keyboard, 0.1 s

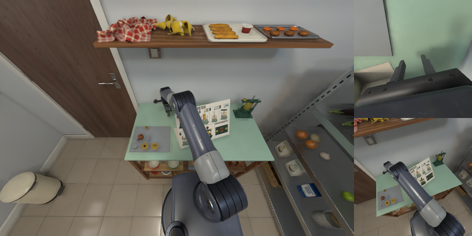R -77 757 650, 1 100 1, -30 -1 96, 44. Base. Head 0 52. Camera 849, 0 79 62, 100 0 0

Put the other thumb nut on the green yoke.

> a9 f1 s4 q8
